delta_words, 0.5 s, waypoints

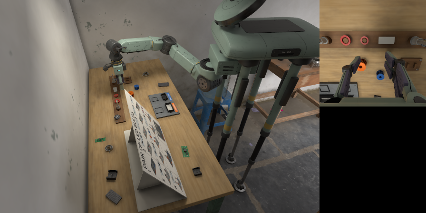R -262 699 1031, 1 100 -1, -26 1 97, 64. Base. Camera 1657, -2 65 76, 100 3 0

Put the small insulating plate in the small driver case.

R left 55 down 10 away 29 tipleft 1 B500500500
